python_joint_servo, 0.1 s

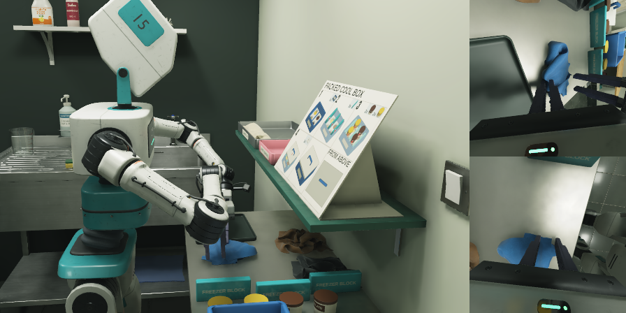R joints 61 27 -83 120 -119 96 -4, 339 -65 41, 6 1 -100, -100 -4 -6, 38. L joints 71 51 -102 109 -77 36 -142, 380 57 27, -3 -67 -74, -4 -74 67, 10. Torso joints 402. Base. Camera 259 -1348 673, 10 97 -24, 99 -10 1
right.servo_j([1.068, 0.476, -1.442, 2.086, -2.073, 1.681, -0.063])
right.gripper.move(0.038)
left.servo_j([1.238, 0.889, -1.787, 1.902, -1.345, 0.625, -2.473])
left.gripper.move(0.010)
torso.move(0.402)
base.move(0.000, 0.000, 0.000)

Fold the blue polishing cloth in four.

right.servo_j([1.053, 0.478, -1.458, 2.073, -2.096, 1.660, -0.074])
left.gripper.move(0.005)
